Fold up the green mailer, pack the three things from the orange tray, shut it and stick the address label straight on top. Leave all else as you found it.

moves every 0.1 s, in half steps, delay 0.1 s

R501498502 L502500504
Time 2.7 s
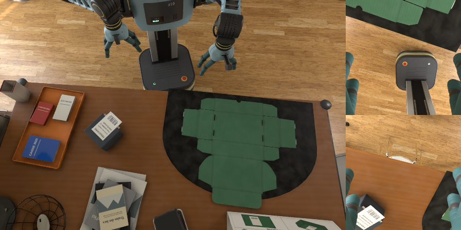C570 R446683388500600500598500519112t519434631i519566631m481566631r481434631e393653437 L540686368500600500402500481112t519566631i519434631m481434631r481566631e550662437

B501502499
B504508496
B508517492
B513526488
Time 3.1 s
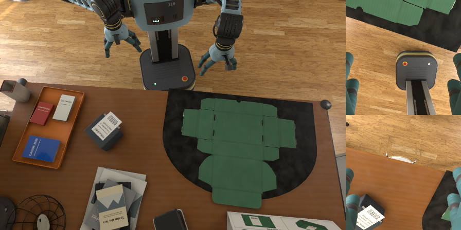C570 R446683387500600500598500518112t519434631i519566631m481566631r481434631e394653437 L540686367500600500402500482112t519566631i519434631m481434631r481566631e551662437

B517533485
R505500502 B521540482
B524547479
B527552476
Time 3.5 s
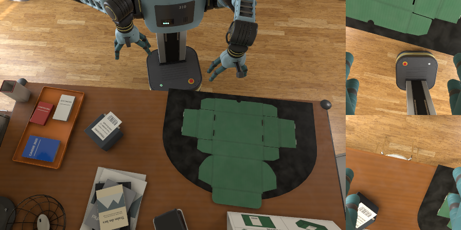C570 R458683384500600500599500513112t519434631i519566631m481566631r481434631e406653436 L551686359500600500401500486112t519566631i519434631m481434631r481566631e562662430

B529557474
B531560472
B533563471
B534564470
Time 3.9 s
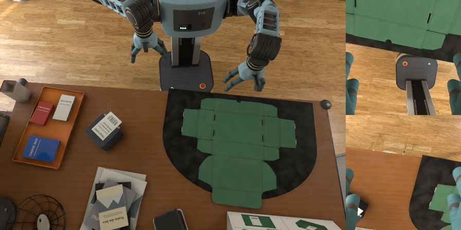C570 R475683378500600500600500506112t519434631i519566631m481566631r481434631e426653434 L566686346500600500400500494112t519566631i519434631m481434631r481566631e582662416

B533564470
B533563470
B532561471
B530558473
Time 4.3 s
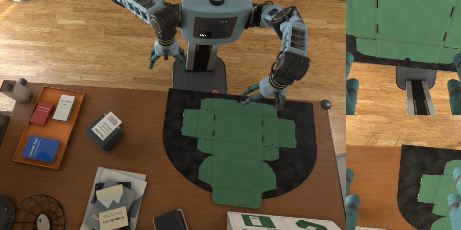C570 R491683371500600500600500498112t519434631i519566631m481566631r481434631e450654430 L580686332500600500400500502112t519566631i519434631m481434631r481566631e603662398

L499500503 B528554475
B525549478
B522543480
B518536484
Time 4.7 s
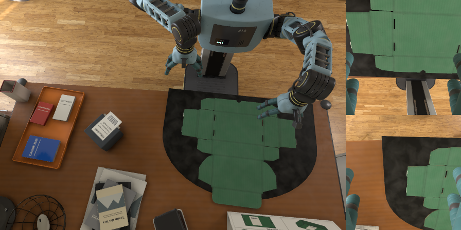C570 R509683361500600500599500490112t519434631i519566631m481566631r481434631e470654425 L593687316500600500400500510112t519566631i519434631m481434631r481566631e620662382

B514528487
B510520491
B506512494
hold
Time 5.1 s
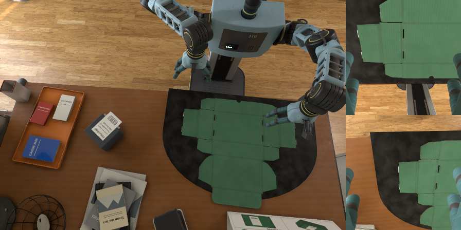C570 R516683357500600500599500486112t519434631i519566631m481566631r481434631e480654421 L599686309500600500401500513112t519566631i519434631m481434631r481566631e629662372

hold
hold
hold
hold
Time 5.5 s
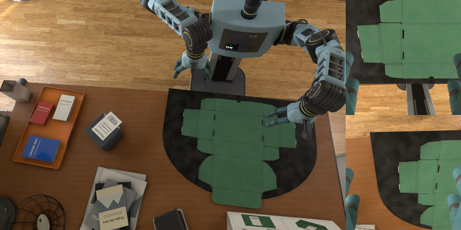C570 R515683358500600500599500486112t519434631i519566631m481566631r481434631e481654421 L598686309500600500401500514112t519566631i519434631m481434631r481566631e630662371

hold
R501492502e501494497 L502494504e497496499
R502480504e501482497 L502480504e497484499
R502462504e501464497 L502462504e496468497
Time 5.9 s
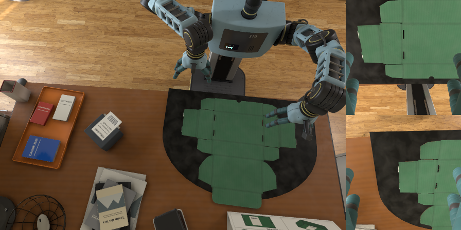C570 R515683357500600500599500486112t519434631i519566631m481566631r481434631e481653421 L598686308500600500401500514112t519566631i519434631m481434631r481566631e630662371

R502446504e503452496 L502446504e491458496
R501436502e504444496 L502438504e484456495
R501436502e504444496 L501438502e484456495
R501440502e503444496 L501440502e488454495
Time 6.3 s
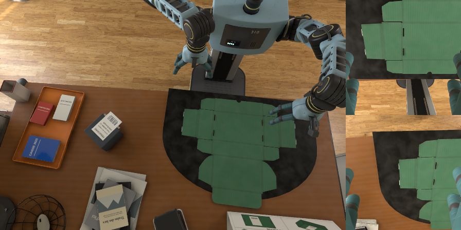C570 R515673357500600500599500486112t519434631i519566631m481566631r481434631e482646421 L598677309500600500401500514112t519566631i519434631m481434631r481566631e629655371

R501444502e501444497 L502444504e494450496
R501448502e501448497 L502448504e499448498
R504448503e501448497 L502448504e497450499
R504448503e501448497 L502448504e497452499
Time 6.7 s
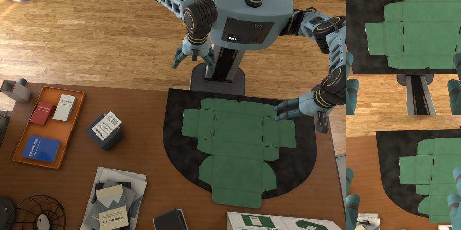C570 R515664357500600500599500486112t519434631i519566631m481566631r481434631e482637421 L598667308500600500401500514112t519566631i519434631m481434631r481566631e628647371

R503450501e501450497 L502450504e501450497
R501460502e496452500 L504462503e513446500
Re495468498 L504476503e513460500
hold
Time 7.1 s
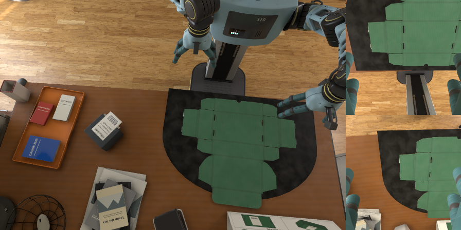C570 R515656357500600500599500486112t519434631i519566631m481566631r481434631e482628421 L598659308500600500401500514112t519566631i519434631m481434631r481566631e628637371

L502498504
hold
hold
hold
R497520495498502492500t500504500i500496500m500496500r500504500e479522490 L515520503500498509500t500495500i500505500m500505500r500495500
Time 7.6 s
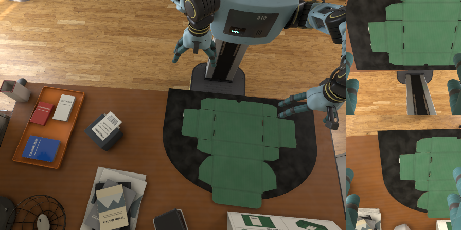C570 R515656357500600500599500486112t519434631i519566631m481566631r481434631e481626421 L598659308500600500401500514112t519566631i519434631m481434631r481566631e630634371

R493544486496504484500t500512500i500488500m500488500r500512500e455546482 L529544503500496518500t500488500i500512500m500512500r500488500e590494501
R488562477495504478500t500512500e441562481 L539560502501496524500t500488500i500512500m500512500r500488500e618498503
R489566474495504476500t500511500i500489500m500489500r500511500 L540564504499496525500t500489500i500511500m500511500r500489500
R489566474492504475500t500511500i500490500m500490500r500510500 L540564504499496525500t500489500i500511500m500511500r500489500
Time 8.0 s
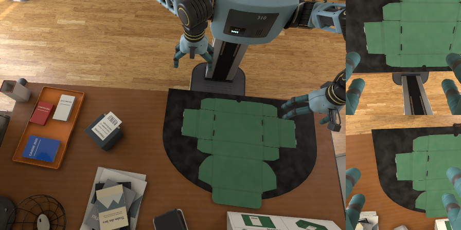C570 R514660356506600499599494485100t519442632i519559632m481559632r481441632e475632419 L601663309494600500401494512100t519557631i519442631m481442631r481559631e642633372

R488566477492506475500t500511500i500489500m500489500r500511500 L539564507500494527500t500489500i500511500m500511500r500489500e600532503
R487566479493506477500t500511500i500489500m500489500r500511500 L541562506502494526500t500489500i500511500m500511500r500489500e593542502
R486568478495506476500t500511500i500490500m500490500r500510500 L542564503502494526500t500489500i500511500m500511500r500489500
R487568475495504476500t500511500i500489500m500489500r500511500 L541566502502494526500t500489500i500511500m500511500r500489500
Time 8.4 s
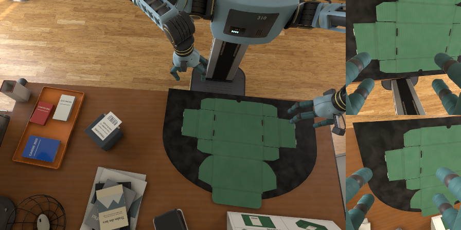C570 R512673350522597494596477482071t519458631i519545632m481545632r481455632e468641419 L608676309478597500403478509070t519542631i519456631m481456631r481544631e660637373

R487568475495504476500t500512500i500489500m500489500r500511500 L539566502499494525500t500488500i500511500m500511500r500489500
R488566477493504477500t500512499i500489499m500489499r500511499 L540564504499496525500t500488500i500512500m500512500r500488500
R488566477492506475500t500506499i500488499m500488499r500512499 L540564504499496525500t500494500i500512500m500512500r500488500
R488566477492506475500t500505500i500494500m500494500r500506500e475556504 L540564504502496526500t500495500i500506500m500506500r500494500
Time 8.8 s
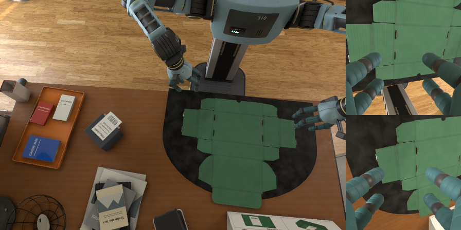C570 R511685346535593491591463481044t519472631i519532631m481532631r481468631e462649420 L614687309463593499407463506043t519528632i519469632m481469632r481531632e674645375

R486568478495506476500t500502500i500495500m500495500r500505500 L539566502502494526500t500498499i500502499m500502499r500498499
R486568476495504476500t500503499i500496499m500496499r500504499 L538566503502494526500t500494498i500507498m500507498r500493498
R486568476495504476500t500508498i500487497m500487497r500513497 L538566503501494524500t500499500i500502500m500502500r500498500
R487568475493506477500t500502500i500496499m500496499r500504499 L540566504501496524500
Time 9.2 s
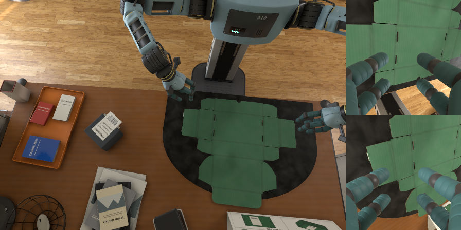C570 R509697341548586486584450480031t519477631i519525631m481525631r481475631e458658421 L620699309449586498414449503030t519522631i519476631m481476631r481524631e684654378

R488568477493506477500t500498501i500502501m500502501r500498501 L540566504501496524500t500502501
R486568478493506477500 L540566504499496525500
R486568478493506477500 L538564503499494525500
R486568476493506477500 L539566502501494524500
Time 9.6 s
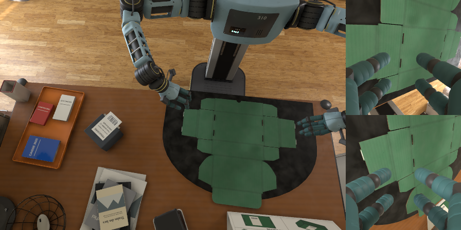C570 R507709336560578482575437480027t519478631i519522631m481522631r481478631e456665421 L627710309437578497422437500030t519523631i519477631m481477631r481523631e691663382

R487568475492506475500 L539566502501494524500
R487570475494504474500 L539566502501494524500
R487570475495504476500 L538566503499494525500
R487568475495506476500 L538566503499494525500
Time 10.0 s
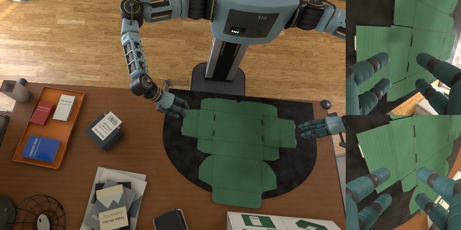C570 R505721332570567477564426480030t519477631i519523631m481523631r481477631e456671420 L633721309426568495432426498030t519523631i519477631m481477631r481523631e695671385

R489564479494506479500 L536562504501496524500
R493546486495504485500 L526544503
L513522503500498509500
hold
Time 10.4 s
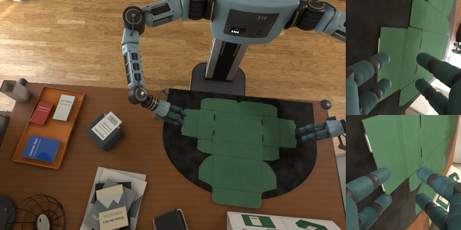C570 R503732327578557473554418481030t519477631i519523631m481523631r481477631e457676415 L639732309418557494443418496030t519523631i519477631m481477631r481523631e696677385

R499498503
hold
L501498502
hold
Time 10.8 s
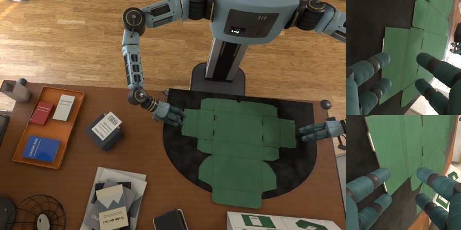C570 R503732327578556473553417482030t519477631i519523631m481523631r481477631e457677415 L640733309417556493445417495030t519523631i519477631m481477631r481523631e696678385

hold
L500496504
hold
R499498503
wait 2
R505516502 L498516501
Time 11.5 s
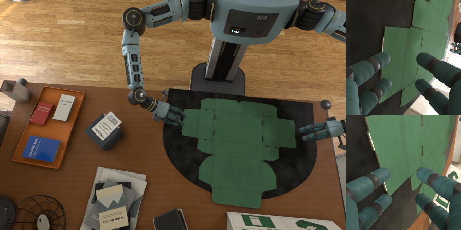C570 R503732327578556473553417482030t519477631i519523631m481523631r481477631e457677415 L640732310417556493445417495030t519523631i519477631m481477631r481523631e696678386

R509532500 L496532500
R512538501 L494538501
R511530499 L494532501
R507516501
